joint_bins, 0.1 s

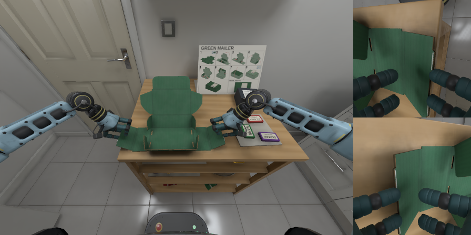R joints 72 63 -77 106 -80 73 129, 460 -191 42, 0 42 -91, -1 91 42, 19, tips 19 -20 107, 19 15 106, -19 15 106, -19 -20 107. L joints 63 68 -67 105 -80 76 123, 455 239 40, 1 -42 -91, -1 91 -42, 34, tips 19 27 111, 19 -23 110, -19 -23 109, -19 26 111. Torso joints 664. Base. Head 0 47. Camera 132 0 504, 68 0 -73, 0 -100 0

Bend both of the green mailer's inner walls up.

130 126 129 129 128 130 132 43 128 127 129 128 129 128 128 129 128 128 127 129 134 127 125 129 129 129 132 78 128 128 128 128 128 128 128 128 128 128 128 128 128 128 128 128 128 128
